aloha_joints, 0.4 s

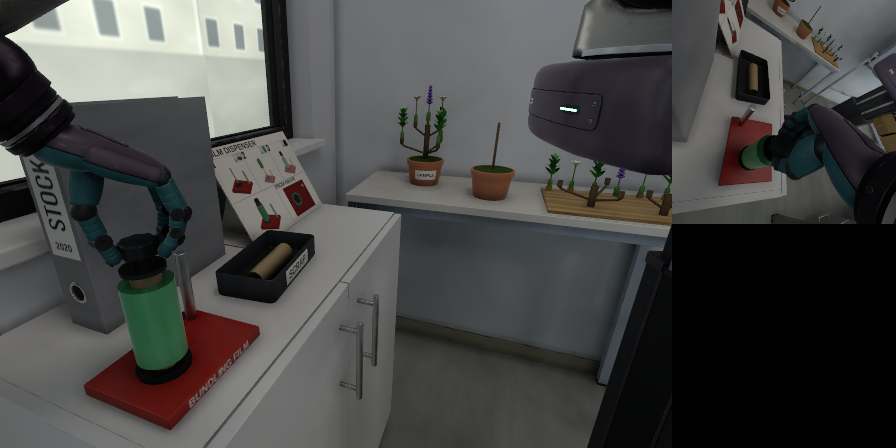R joints -49 86 -68 55 43 94 126, 576 149 180, 1 0 -100, -57 -82 -1, 34, tips 13 22 124, 21 72 126, 3 71 126, -12 65 121, -28 66 109. Torso joints 847. Base. Camera 293 467 344, 19 -91 -36, -98 -19 -1
[-0.864, 1.506, -1.182, 0.966, 0.751, 1.645, 2.191, 0.36, 0.013, 0.022, 0.124, 0.021, 0.072, 0.126, 0.003, 0.071, 0.126, -0.012, 0.065, 0.121, -0.028, 0.066, 0.109, 0.847, 0.000, 0.000, 0.000]

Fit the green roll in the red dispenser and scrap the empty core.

[-0.994, 1.490, -1.202, 1.139, 0.693, 1.412, 1.868, 0.54, 0.014, 0.012, 0.124, 0.021, 0.080, 0.125, 0.003, 0.079, 0.126, -0.012, 0.078, 0.121, -0.028, 0.080, 0.109, 0.847, 0.000, 0.000, 0.000]
